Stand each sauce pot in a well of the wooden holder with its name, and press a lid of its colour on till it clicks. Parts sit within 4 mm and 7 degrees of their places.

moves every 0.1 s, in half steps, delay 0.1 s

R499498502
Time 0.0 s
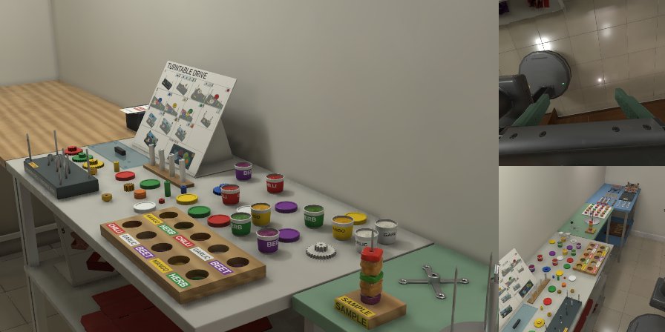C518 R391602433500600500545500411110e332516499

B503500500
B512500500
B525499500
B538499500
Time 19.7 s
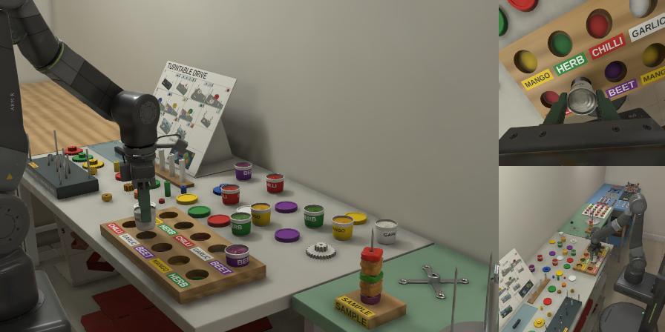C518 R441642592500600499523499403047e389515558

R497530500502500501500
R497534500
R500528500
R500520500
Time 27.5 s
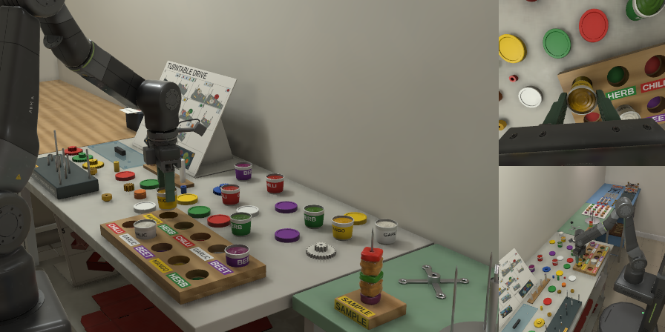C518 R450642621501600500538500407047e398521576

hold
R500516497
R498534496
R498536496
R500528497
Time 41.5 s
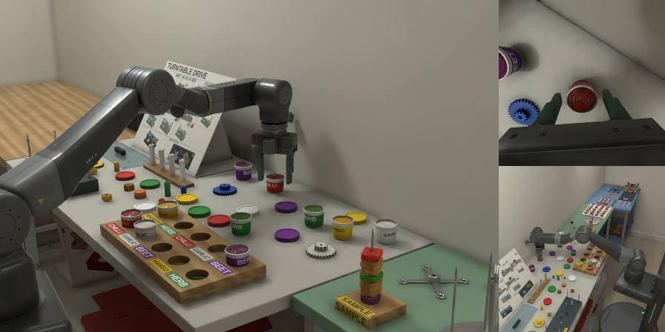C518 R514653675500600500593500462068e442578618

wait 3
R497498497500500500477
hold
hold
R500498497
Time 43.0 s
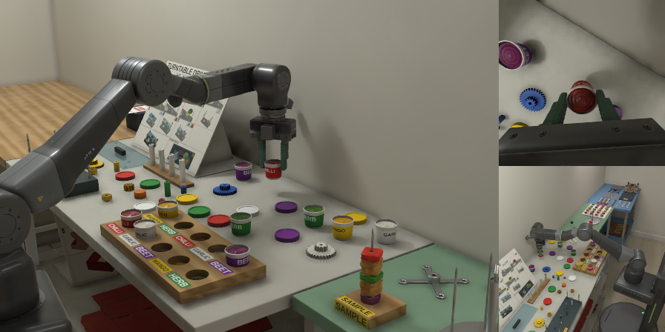C518 R512641672500600500592500460047e440573616

R456464412500510500500
R451482405500510500500
R450494404500510500500
R451498402499510502500
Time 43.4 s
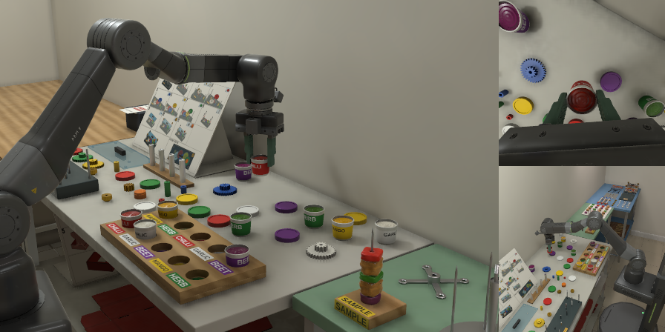C518 R503635653500600500589500454047e432551603

R451498402499510502500
R450498404500510500500
R450496404500508500500
R450496404499508502500
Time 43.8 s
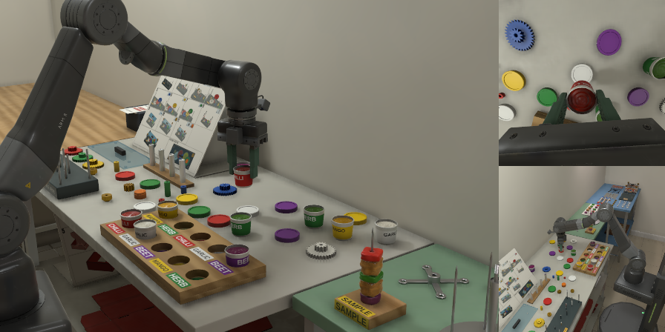C518 R492635633500600501585500447047e423536590

R453498404499510502500
R451498405500510500500
R451498405498510499500
R450498404497510500500
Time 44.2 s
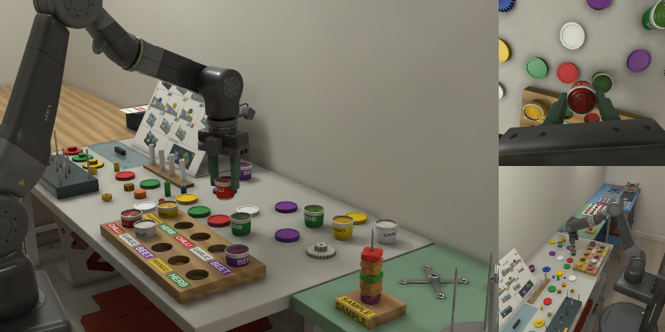C518 R482634613500600501581500442047e415526577

R453504406499510502500
R455512410500508500500
R461524428500508500500
R475534455
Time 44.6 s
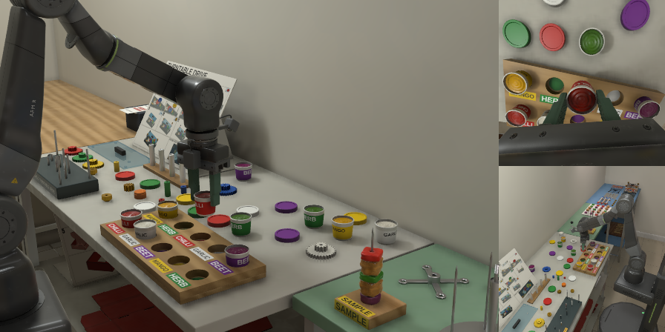C518 R472636593500600500577500436047e406520566

R488530480
R496516492
R500502497500502500500
R498498499
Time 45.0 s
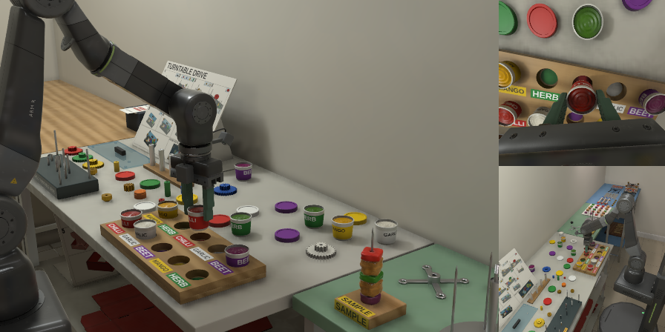C518 R470642589500600500576500435047e407520565

hold
R498508499
R500524497
R500534497
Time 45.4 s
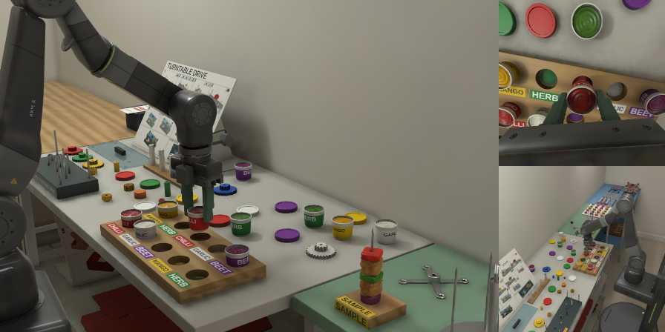C518 R470643589500600500576500434047e407520565

R498534499498500499500
R498526499
R500516500
R498508499
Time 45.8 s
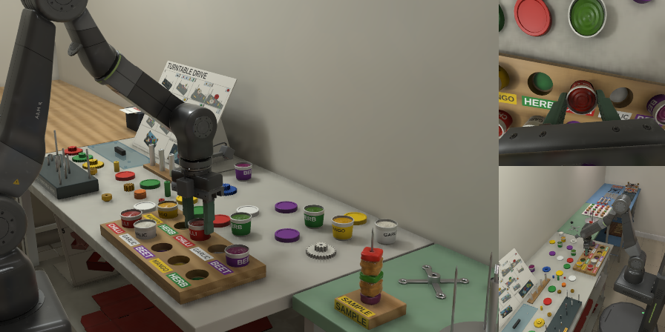C518 R470650589500600499576499434047e411522568

hold
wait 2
R498498499500500500521
hold
hold
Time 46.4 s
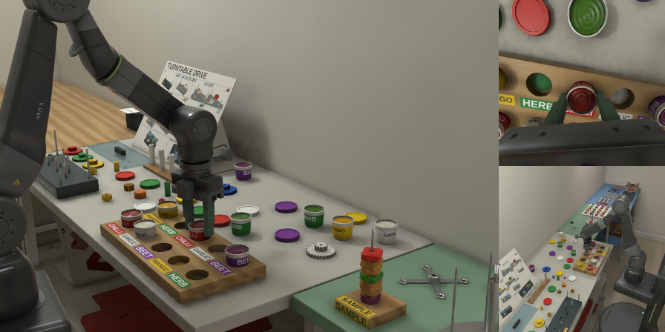C518 R470650589500600499576499434047e412523568

hold
hold
hold
R500488500
R500468500
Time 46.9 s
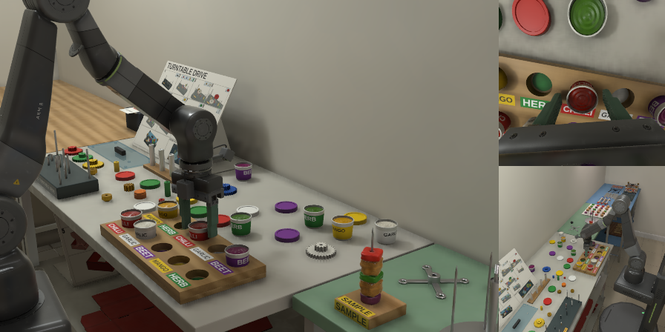C518 R470650589500600499576499434068e412523568

R518456507
R550458521
R578472534
R592488540
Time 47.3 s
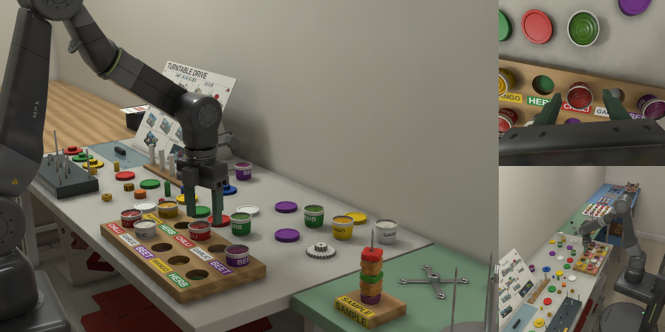C518 R475643591500600499576499435068e411522567

R593498541
R593500541
R593498541
R593498541
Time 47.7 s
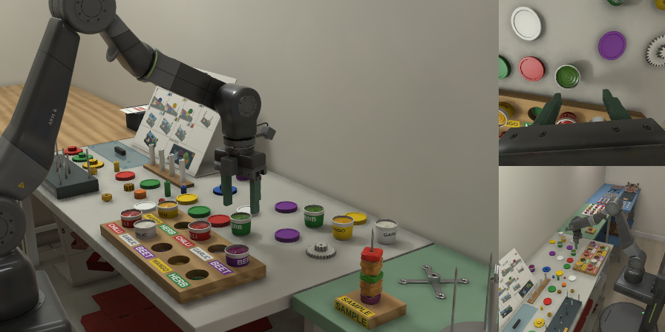C518 R495641600500600499576500435068e424530574

R593498541
R593500541
R593502541
R590504539
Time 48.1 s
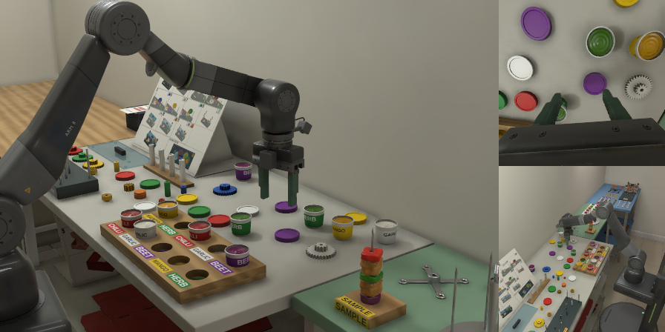C518 R516641609500600499576500434068e438541581

R577508533501502498500
R556516523
R531516513
R512508505
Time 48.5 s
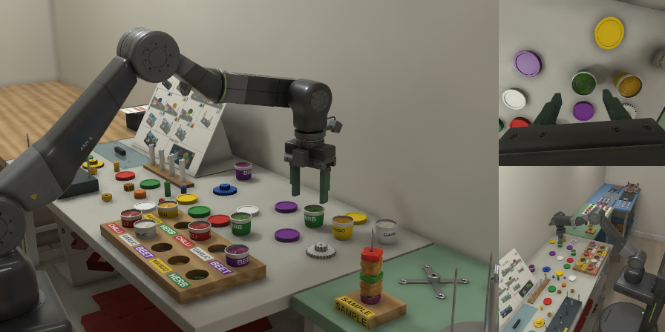C518 R533644616500600499575500434068e450555587

hold
hold
hold
hold
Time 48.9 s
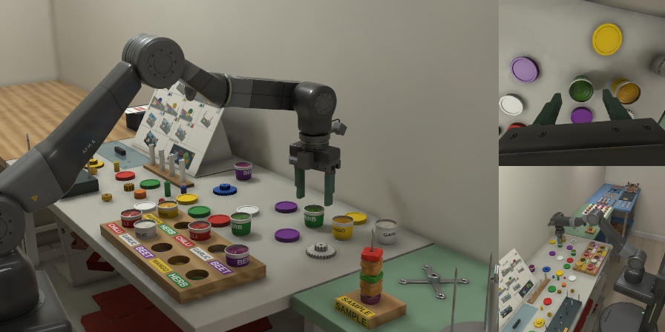C518 R534645617500600500575500434068e451557587

hold
R497498500
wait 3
R498516499
R498534499502498501500
R498538499
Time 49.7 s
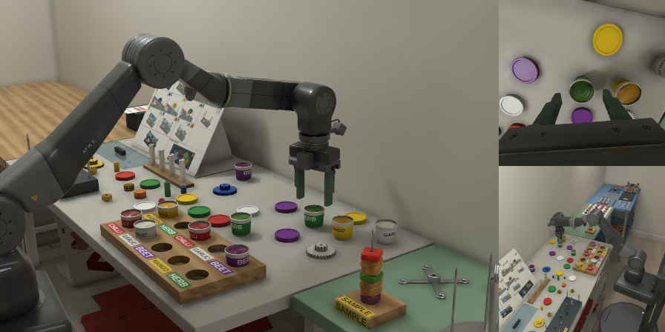C518 R534646617500600500575499434068e451557587

R498530499500500500500
R496520499
R497512500
hold
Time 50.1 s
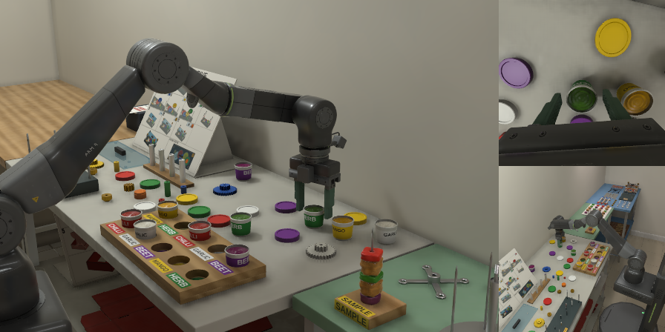C518 R534653617500600500575500434068e453560588

R498500499
hold
hold
R498498499500500500476
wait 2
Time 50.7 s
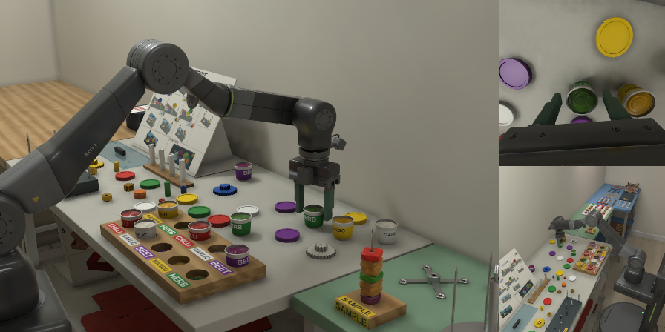C518 R534654617500600500575500434068e453560588

hold
hold
hold
R498494499
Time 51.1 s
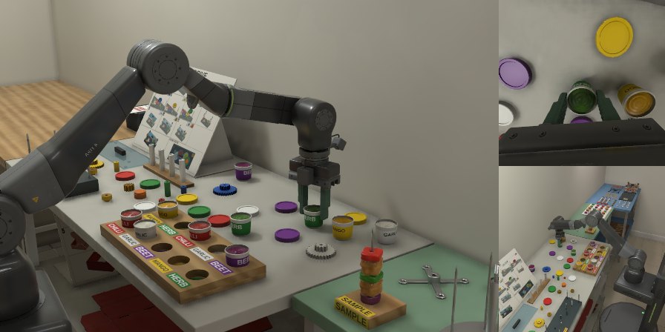C518 R534654617500600500575500434047e453560588

R498478499
R497454497
R489430488500504500500
R478418474500508500500
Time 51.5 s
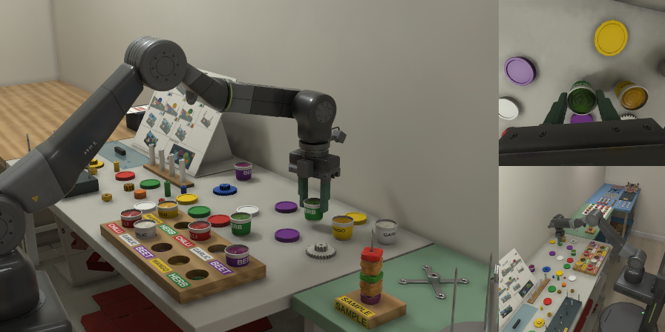C518 R534648616500600500575500434047e452558588

R457432451500512500500
R441454433500514500500
R433476424500516500500
R432490420500516500500
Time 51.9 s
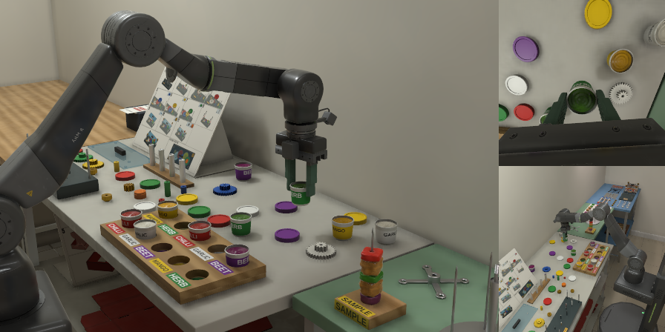C518 R524635605500600500569500427047e443545580

R432498420500516500500
R430498418500516500500
R429498420499516502500
R429498420499516502500
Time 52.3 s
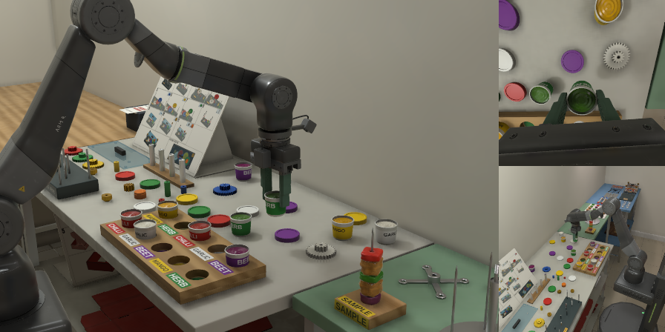C518 R509635588500600500559500420047e432533570

R430498421500516500500
R430498418500516500500
R430498418499516502500
R432498420499516502500
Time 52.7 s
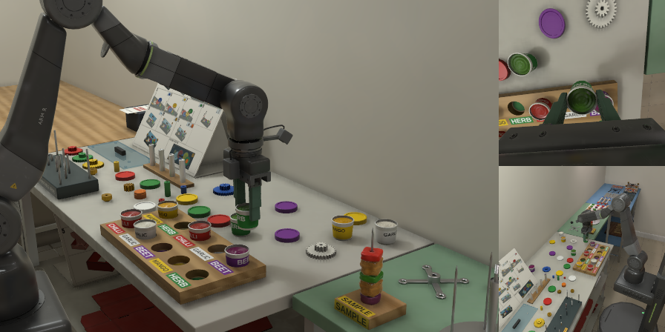C518 R495635571500600500549500413047e420525561

R430498421500516500500
R430500421500516500500
R432508422499516502500
R438520430497514500500
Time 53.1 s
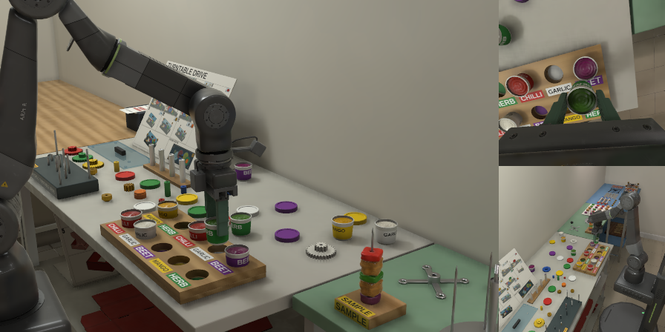C518 R480635554500600501538501408047e409519553

R457532451498510499500
R476534475500508500500
R491524490
hold
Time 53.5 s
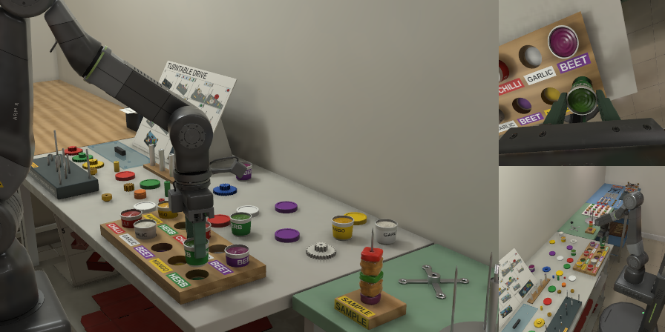C518 R472642545500600500531500405047e406518549

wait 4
R499500502
hold
hold
hold
R497516500
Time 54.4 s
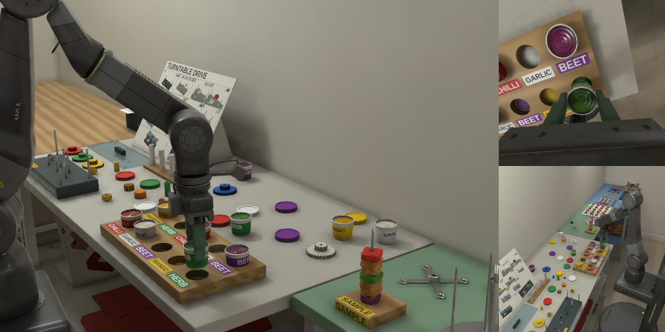C518 R472642545500600500531500405047e407518549

R497532500
R497534500
R497526500
R498518499
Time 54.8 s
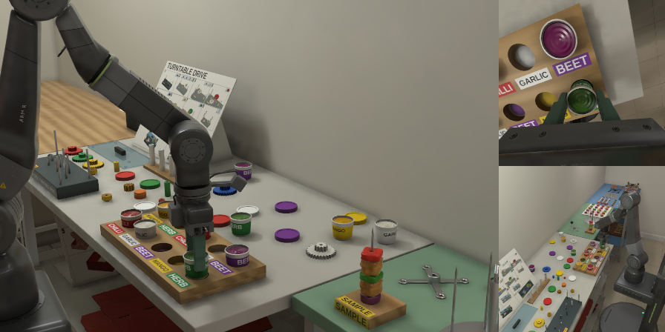C518 R472648545500600500531500405047e411520550

R500512500
hold
R497500500
hold
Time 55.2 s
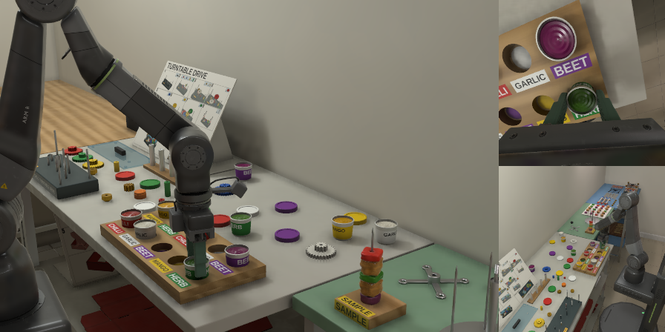C518 R472651545500600500531500405047e413521550

hold
R500500500500500500521
hold
hold
R497498500
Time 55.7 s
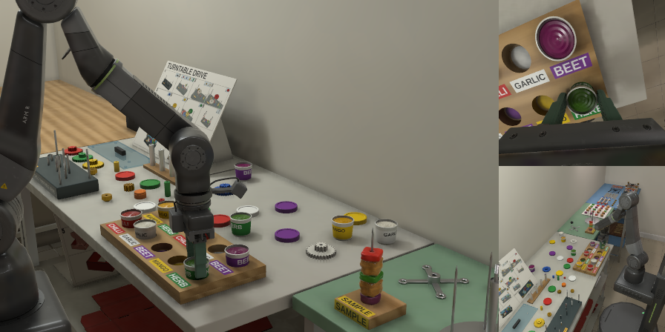C518 R472651544500600500531500405061e414521550

R497494500
R499478502
R503460505498498499500
R531454523498492499500
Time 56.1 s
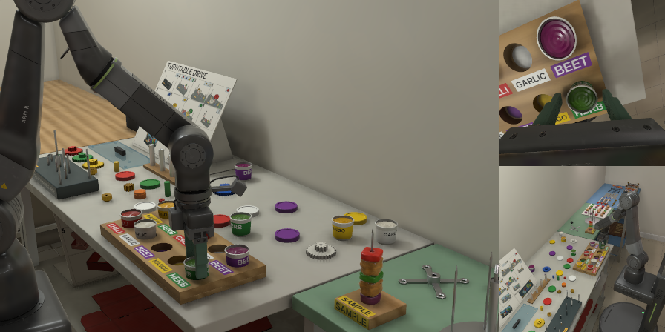C518 R472649545500600500531500405068e412520550

R559462544500486500500
R578480557500482500500
R584494562500480500500
R587498562500480500500
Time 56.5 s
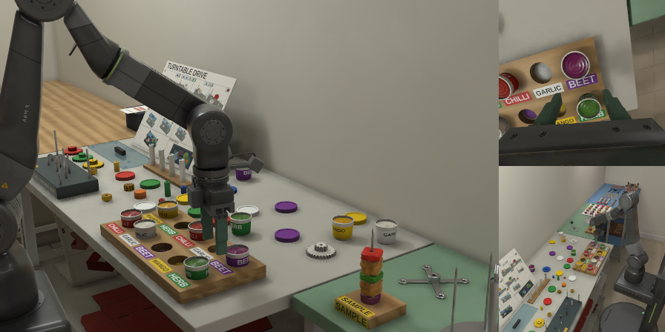C518 R483641552500600499540499408068e414521553

R587500562500480500500
R585500563500480500500
R585500563501480498500
R584498562501480498500
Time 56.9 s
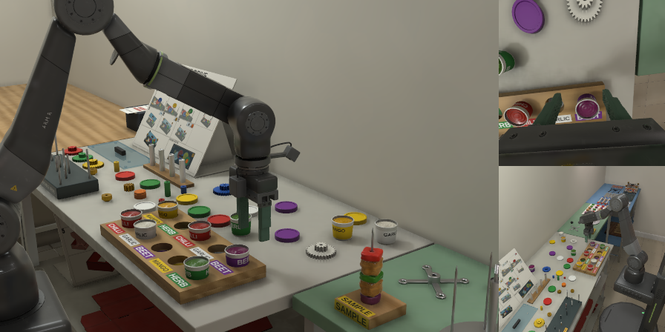C518 R502641566499600499553499415068e428528560

R584498562501480498500
R584498562500480500500
R584500562500480500500
R584500562501480498500
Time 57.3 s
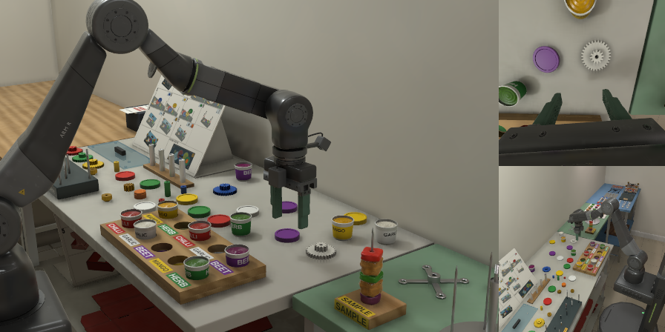C518 R520641580499600499565500424068e440538568

R584500562501480498500
R582502561501480498500
R578506557501482498500
R559512544501486498500
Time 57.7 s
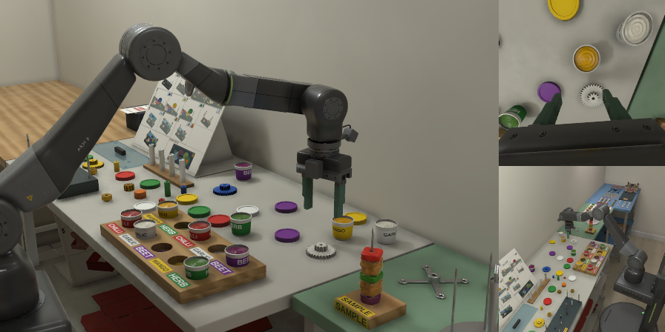C518 R539642593499600499576500435068e453553575

R538518529501490498500
R518512513
R505504504
hold
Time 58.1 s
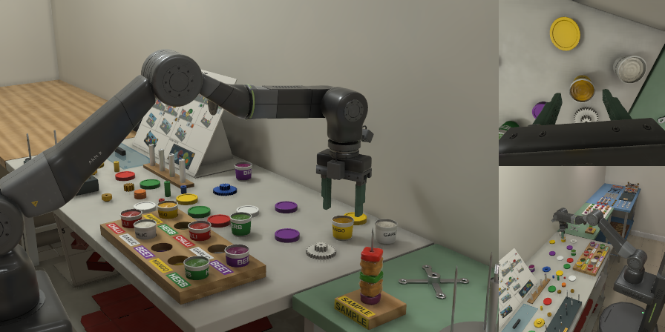C518 R549645600500600500581500441068e460565580

hold
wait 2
R498496499
hold
hold
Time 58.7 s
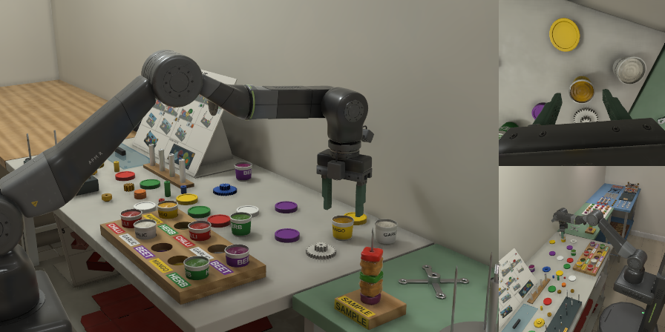C518 R549645600500600500581500441068e460565580

hold
R497516497500498500500
R495534496
R497538497
R497528500
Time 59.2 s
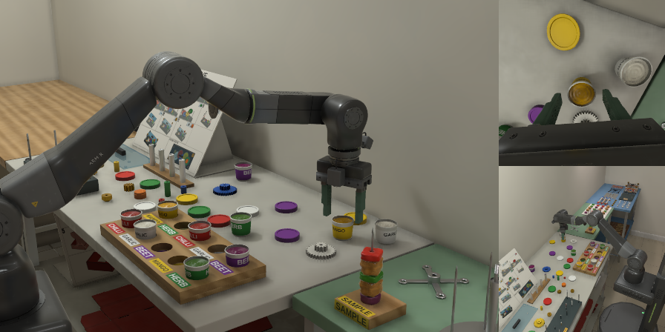C518 R548650599500600500581500442068e461565580

R497520500
R497512500
R498504499
hold
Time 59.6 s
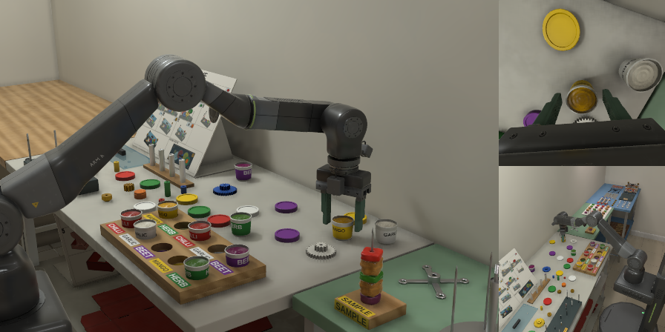C518 R548654599500600500581500442068e462567580

hold
R497498500500500500477
hold
hold
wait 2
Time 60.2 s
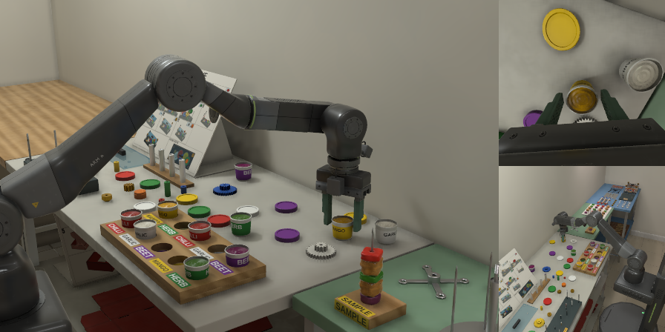C518 R548654599500600500581500442051e462567580

hold
R498486499
R498466499
R491442495500504500500
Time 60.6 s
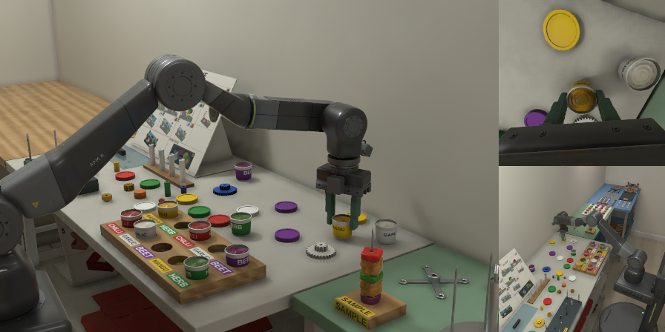C518 R548652599500600500581500442047e462567580

R476424491500510500500
R454422480500518500500
R429440470500524500500
R413464461500528500500
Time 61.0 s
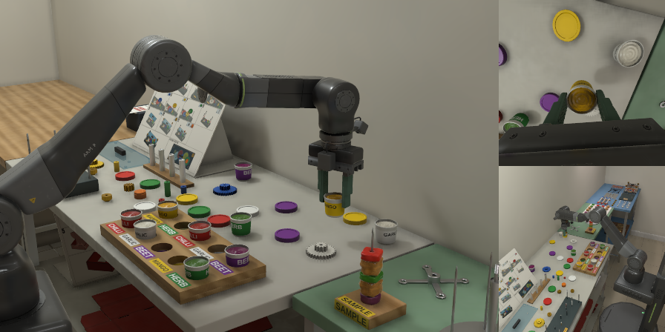C518 R542638596500600500575500434047e456557578

R405484458500528500500
R402494458499528502500
R402498458499530502500
R402498458500530500500
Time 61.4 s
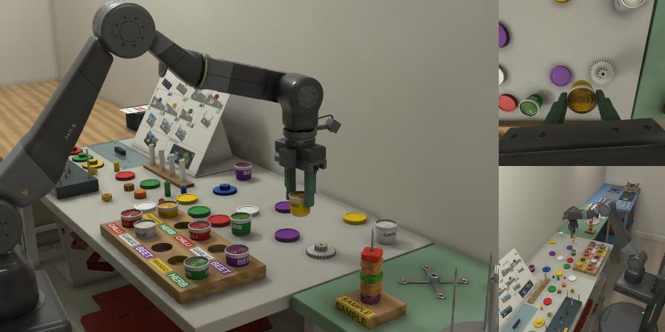C518 R522635588500600500560500420047e441539571

R402498455500528500500
R402498455499528502500
R402498458499530502500
R402498458500530500500
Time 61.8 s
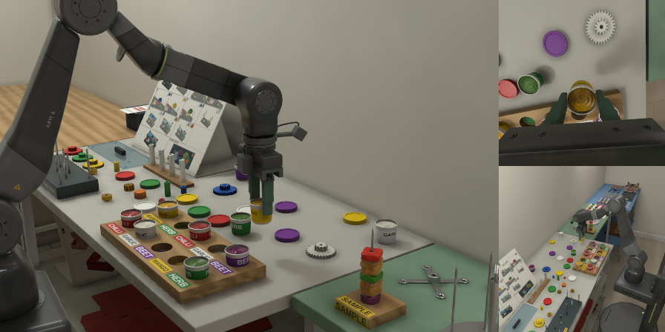C518 R501635578500600500541500409047e426528564

R401498457500528500500
R402498455499528502500
R404498456499528502500
R405502458500528500500
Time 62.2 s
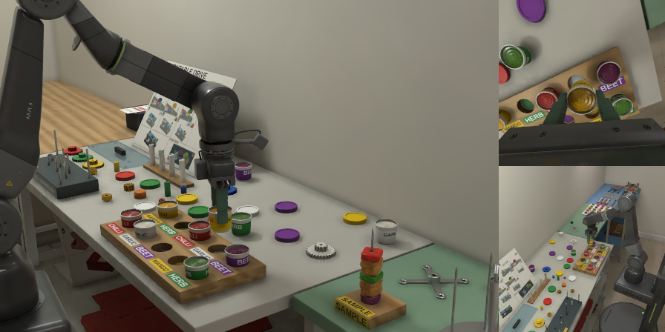C518 R480635569500600499520499402047e410520558

R408512460500528500500
R426524467500524500500
R454536480500518500500
R479532491500510503500
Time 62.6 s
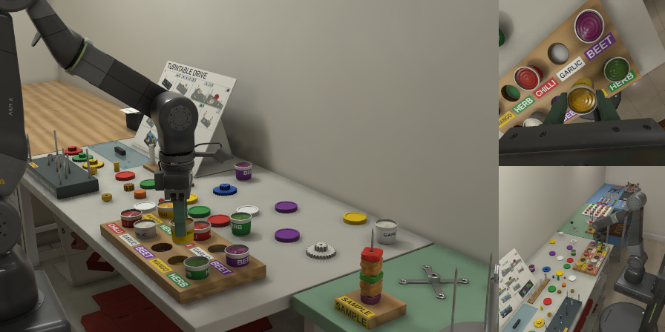C518 R463638561501600500501500400047e397516552

R493516496
R498502499500500500500
hold
hold
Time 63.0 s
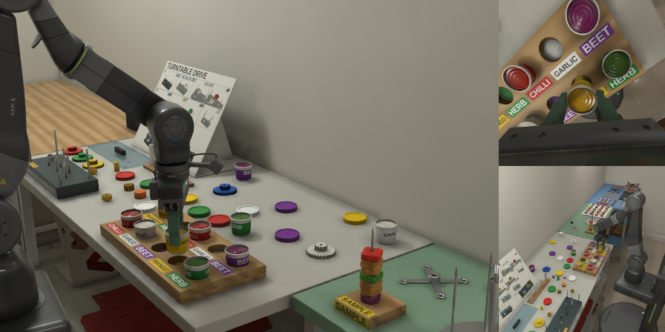C518 R461642561500600500498500400047e398516552

R500518500
R500536500
R500538500
R498530499
